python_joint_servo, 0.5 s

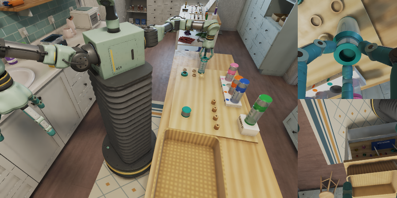R joints 5 117 11 107 -99 119 70, 321 -468 393, 0 0 -100, 0 100 0, 142, tips 0 -82 147, 71 41 147, -71 41 147. L joints 99 116 -96 89 -131 113 64, 140 712 157, 0 0 -100, -62 78 0, 38, tips 0 27 146, 23 -14 147, -24 -14 146. Torso joints 432. Base. Camera 787 -364 780, -58 45 -68, 61 79 0
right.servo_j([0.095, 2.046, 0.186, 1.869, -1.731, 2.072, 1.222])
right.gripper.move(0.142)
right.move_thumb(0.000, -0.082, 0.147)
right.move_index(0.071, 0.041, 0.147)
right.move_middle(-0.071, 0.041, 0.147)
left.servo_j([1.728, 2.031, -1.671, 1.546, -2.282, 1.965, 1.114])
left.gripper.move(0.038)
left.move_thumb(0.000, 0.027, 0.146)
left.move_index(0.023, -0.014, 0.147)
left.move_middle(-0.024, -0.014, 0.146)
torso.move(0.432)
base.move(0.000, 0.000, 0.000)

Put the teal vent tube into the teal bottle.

left.servo_j([1.717, 2.031, -1.654, 1.547, -2.282, 1.975, 1.109])
left.gripper.move(0.042)
left.move_thumb(0.000, 0.029, 0.146)
left.move_index(0.025, -0.015, 0.147)
left.move_middle(-0.026, -0.015, 0.146)
